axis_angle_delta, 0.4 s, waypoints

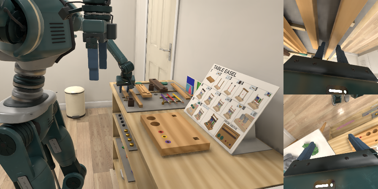R 303 -265 353, 0 0 -100, 0 100 0, 110. L 304 544 31, -13 52 -84, -97 -25 0, 36. Base. Camera 411 -822 483, 1 94 -33, 100 1 4

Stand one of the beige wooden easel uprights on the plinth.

left position: 0.0 0.0 0.0; rotation: -0.44 0.46 -0.77 0.5; gripper: 0.0
base: 0.0 0.0 0.0
